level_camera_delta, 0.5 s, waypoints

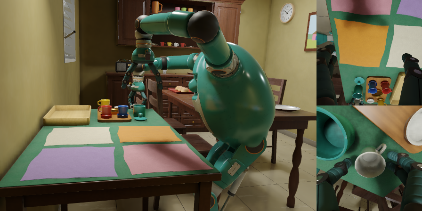R -114 275 1540, 0 100 1, -78 -1 63, 68, tips 0 -43 145, 12 42 146, -12 42 146. L -60 103 1043, 0 100 0, -97 0 -23, 126, tips 0 75 145, 12 -74 147, -12 -74 147. Base. Camera 1105, 1 17 98, 100 -4 0

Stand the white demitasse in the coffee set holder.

R500505500500500500489t500508500i500492500m500492500 L500500500 B500500500
